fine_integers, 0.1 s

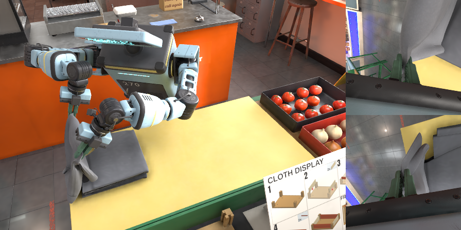R 522 -145 1031, 23 -31 -92, -53 76 -39, 6. L 706 -7 1020, 40 -55 -73, -41 60 -69, 8. Base. Camera 1216 482 1702, -74 -21 -64, -24 97 -3
52224,-14496,103096,-8925,28268,-5645,621,70581,-714,102027,-8207,25921,-10253,760,0,0,0

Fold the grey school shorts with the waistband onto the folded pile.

51719,-13691,101894,-8914,28239,-5722,549,70079,188,100925,-8175,25913,-10278,410,11,-6,1
